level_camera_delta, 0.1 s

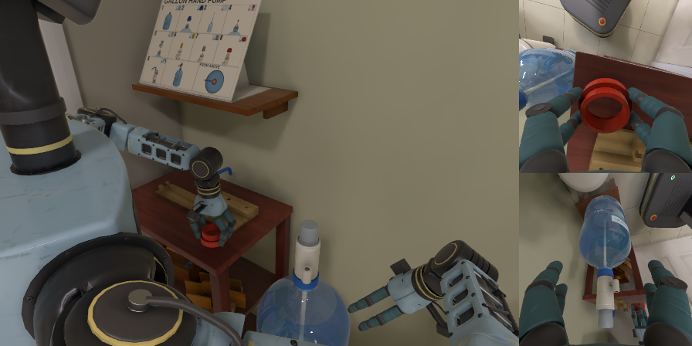R 246 558 484, -31 84 45, -83 0 -56, 112, tips 19 -66 131, 19 66 131, -19 66 131, -19 -66 131. L -136 576 738, 0 100 0, -90 0 43, 57, tips 19 36 131, 19 -37 131, -19 -37 131, -19 37 131. Base. Camera 1453, -1 46 89, 100 1 0

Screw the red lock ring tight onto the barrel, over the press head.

R500500500500500500500 L537454491499459503485t500479496i500535490m500535490r500466490
